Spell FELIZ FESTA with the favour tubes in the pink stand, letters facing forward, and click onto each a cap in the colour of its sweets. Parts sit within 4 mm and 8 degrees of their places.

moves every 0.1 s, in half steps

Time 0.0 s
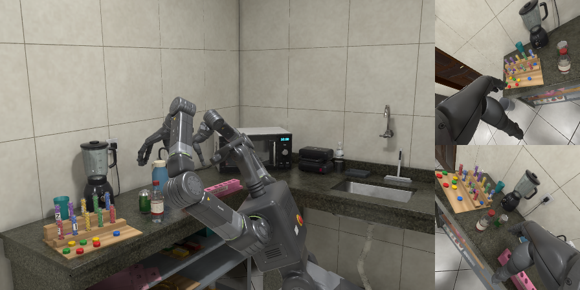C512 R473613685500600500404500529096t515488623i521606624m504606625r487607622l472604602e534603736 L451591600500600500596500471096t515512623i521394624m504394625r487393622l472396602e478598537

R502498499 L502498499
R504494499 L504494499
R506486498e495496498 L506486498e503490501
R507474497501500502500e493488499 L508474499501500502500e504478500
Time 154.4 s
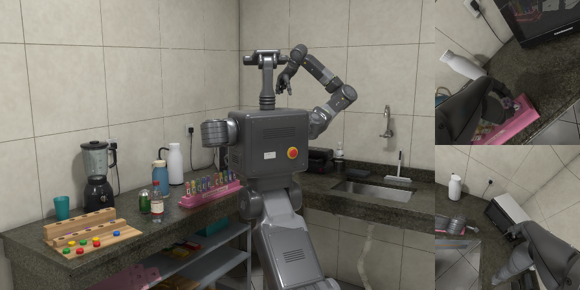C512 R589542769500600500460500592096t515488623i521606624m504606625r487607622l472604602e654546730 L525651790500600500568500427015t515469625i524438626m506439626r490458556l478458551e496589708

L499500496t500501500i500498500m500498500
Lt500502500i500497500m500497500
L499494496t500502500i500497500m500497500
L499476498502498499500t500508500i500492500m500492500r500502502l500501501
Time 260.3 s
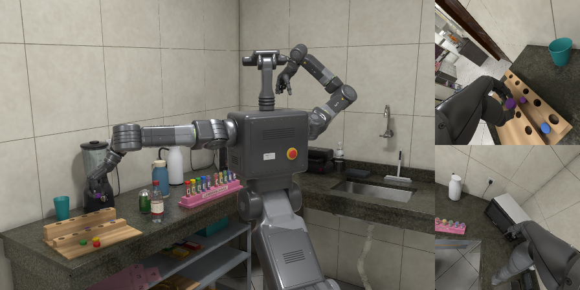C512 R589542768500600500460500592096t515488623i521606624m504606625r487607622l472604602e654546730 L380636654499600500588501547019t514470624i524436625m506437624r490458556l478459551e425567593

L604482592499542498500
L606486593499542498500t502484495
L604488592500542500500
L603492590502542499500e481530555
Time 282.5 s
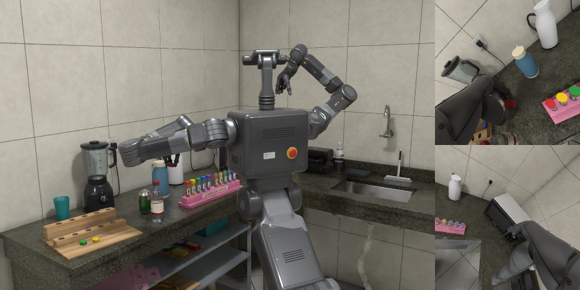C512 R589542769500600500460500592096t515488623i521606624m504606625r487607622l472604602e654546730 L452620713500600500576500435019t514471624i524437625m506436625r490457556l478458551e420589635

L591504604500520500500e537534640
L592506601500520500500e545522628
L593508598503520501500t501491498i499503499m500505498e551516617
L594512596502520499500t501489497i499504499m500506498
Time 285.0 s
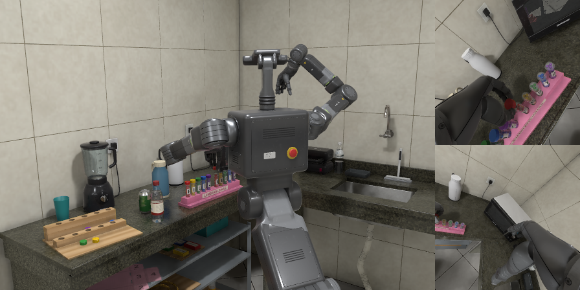C512 R589542769500600500460500592096t515488623i521606624m504606625r487607622l472604602e654546730 L500638762500600500549500413019t515471624i524437625m506436625r490457556l478458551e453602688

L501528497
L501524497
L499522498
L499518498
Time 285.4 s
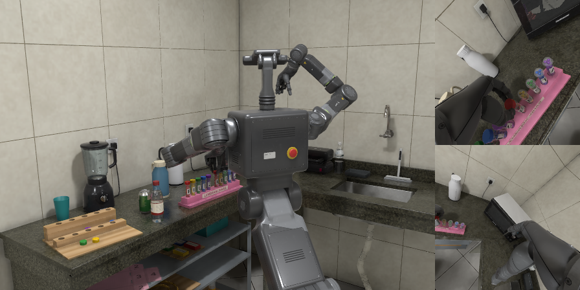C512 R589542769500600500460500592096t515488623i521606624m504606625r487607622l472604602e654546730 L500644762500600500548500413019t515471624i524437625m506436625r490457556l478458551e454605687

L499510498
hold
L499498496
hold
hold
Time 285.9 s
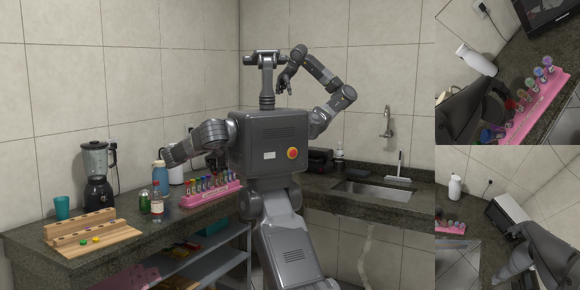C512 R589542769500600500460500592096t515488623i521606624m504606625r487607622l472604602e654546730 L500645762500600500548500413019t515471624i524437625m506436625r490457556l478458551e454605687

L499500498t500495499i500502500m500503499
L499500496499500498500t501500500i500501500m500501500
L499500496t500501500i500499500m500499500
Lt500501500i500498500m500498500
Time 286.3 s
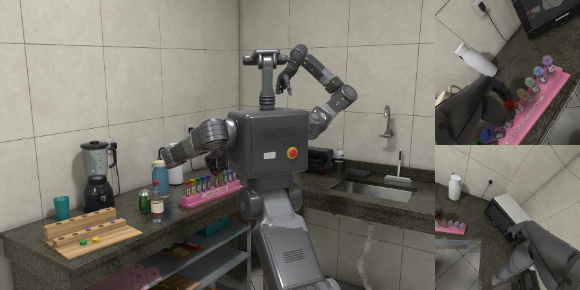C512 R589542769500600500460500592096t515488623i521606624m504606625r487607622l472604602e654546730 L500645762500600500548500413022t515473624i524436625m506435626r490457556l478458551e454606687

Lt500502500i500497500m500497500
L499496498t500502500i500497500m500497500
L493480494t500502500i500497500m500497500r500500501l500500501
L486466493r500502504l501502503e487480501
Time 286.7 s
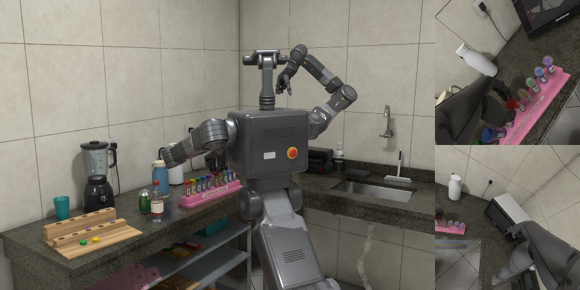C512 R589542769500600500460500592096t515488623i521606624m504606625r487607622l472604602e654546730 L500643762500600500548500413028t515475624i524432625m506432626r490457556l478458551e454605686

L487470494r500501503l501503504
Li500499500r500502506l500501503
Ll500500502
Lr500500504l500500502
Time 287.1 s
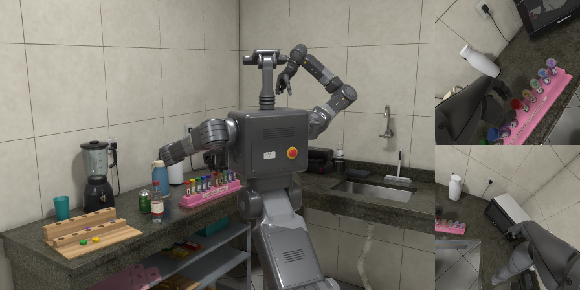C512 R589542769500600500460500592096t515488623i521606624m504606625r487607622l472604602e654546730 L499640762500600500548500413029t515475624i524431625m506431626r490460562l478460555e452603686

Lr500500502
Lr500500502l500500502
Lt500498500i500503500m500504500r500500502l501501503
Lt500496500i500505500m500506500r500500502
Lt500496500i500505500m500506500
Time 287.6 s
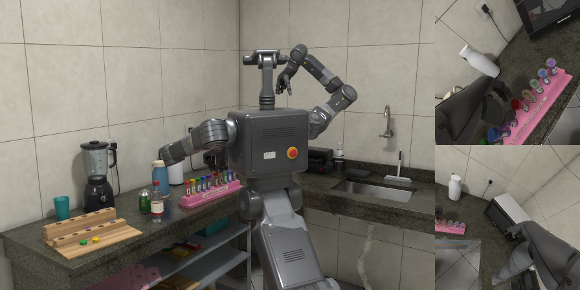C512 R589542769500600500460500592096t515488623i521606624m504606625r487607622l472604602e654546730 L499640762500600500548500413022t515473624i524435625m506435626r490460566l479461559e452603686

Lt500496500i499506500m500506500
Lt500496500i500506500m500506500
Li500506500m500506500
Lt500496500i500506500m500506499
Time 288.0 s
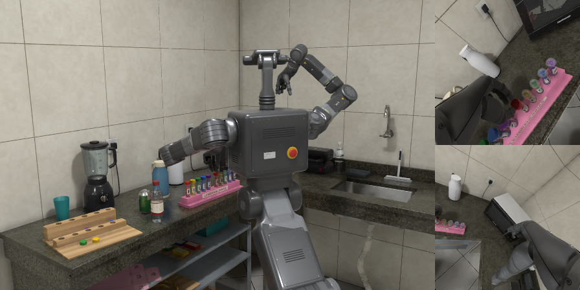C512 R589542769500600500460500592096t515488623i521606624m504606625r487607622l472604602e654546730 L499640762500600500548500413011t515468624i524442626m506443626r490460566l479461559e452603686

Lt500496500i500506500m500506499
Lt500496500i500506500m500506500
Lt500496500i500505499
Lt500496500
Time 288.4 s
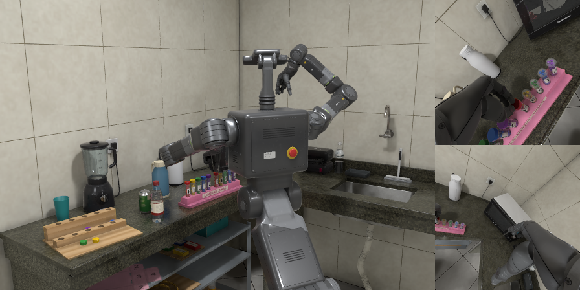C512 R589542769500600500460500592096t515488623i521606624m504606625r487607622l472604602e654546730 L499640762500600500548500413000t515463624i524449625m506449626r490460566l479461559e452603686

Lt500496500i500502500
L499500496t500495500
L499504496t500495500
L500512496503500501500t500496499i499503499m500502499
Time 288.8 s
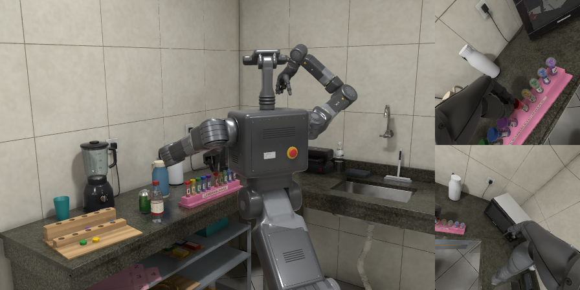C512 R589542769500600500460500592096t515488623i521606624m504606625r487607622l472604602e654546730 L499641762500600500548500413000t515460625i524449626m506449626r490460566l479461559e452603686

L499518496t501489496i498506498m500506497r500500498l500499499
L498522494t502482492i497509496m499509495r500500497l500500498
L498530494t503474488i496513494m499512493l501500497
L497532493t503474487m498512492r500500497l501499497
